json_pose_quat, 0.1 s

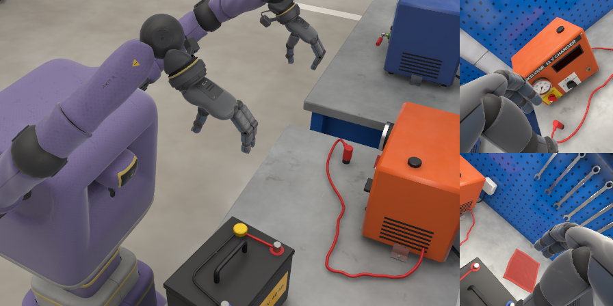R 558 -104 514, 0 0 -100, 100 0 0, 83, tips 17 -11 104, 26 92 107, 7 92 107. L 520 441 373, -1 -1 -100, -100 -10 1, 48, tips 17 -11 106, 26 -75 107, 7 -75 107. Camera 896 -768 1090, -34 69 -64, 90 44 0
{"right": {"position": [0.558, -0.104, 0.514], "rotation": [0.000, 0.707, 0.707, -0.001], "gripper": 0.083, "thumb": [0.017, -0.011, 0.104], "index": [0.026, 0.092, 0.107], "middle": [0.007, 0.092, 0.107]}, "left": {"position": [0.520, 0.441, 0.373], "rotation": [0.004, 0.741, -0.671, -0.001], "gripper": 0.048, "thumb": [0.017, -0.011, 0.106], "index": [0.026, -0.075, 0.107], "middle": [0.007, -0.075, 0.107]}}

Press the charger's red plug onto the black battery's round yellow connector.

{"right": {"position": [0.550, -0.132, 0.514]}, "left": {"position": [0.552, 0.462, 0.337], "rotation": [0.001, 0.756, -0.655, 0.001], "gripper": 0.058, "thumb": [0.017, -0.004, 0.106], "index": [0.026, -0.077, 0.107], "middle": [0.007, -0.077, 0.107]}}
